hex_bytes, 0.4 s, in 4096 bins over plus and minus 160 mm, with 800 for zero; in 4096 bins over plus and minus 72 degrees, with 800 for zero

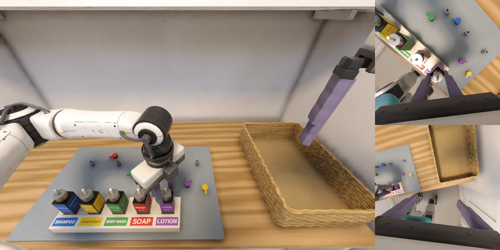R 277 172 169, 0 100 0, 94 0 -34, 128. L -65 430 224, 0 100 0, 63 0 78, 42. Base. Head 20 37. Camera 565, 0 60 80, 100 0 0

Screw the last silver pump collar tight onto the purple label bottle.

8008008008008008000008038037FE8007FF7ECD67800800800800800
